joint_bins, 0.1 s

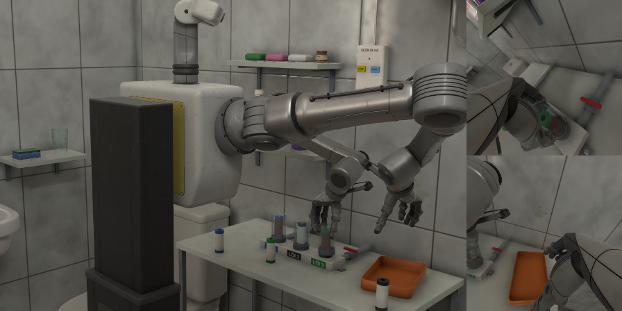R joints 69 100 -92 126 -130 24 -97, 483 -340 994, 7 37 -92, 99 -11 3, 104, tips 9 -10 133, 25 112 135, 7 113 135, -11 113 131. L joints 87 4 -94 65 -109 100 -34, 556 -85 892, 0 0 -100, -40 -92 0, 44, tips 14 -21 134, 25 -81 135, 6 -81 135, -11 -77 132. Torso joints 786. Base. Camera -858 -1099 1458, 69 70 -19, 71 -70 1

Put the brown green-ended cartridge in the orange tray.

128 128 128 128 128 128 128 255 128 128 128 128 128 128 128 128 128 128 128 128 126 125 131 119 133 132 136 72 128 128 128 128 128 128 128 128 128 128 128 128 128 128 128 128
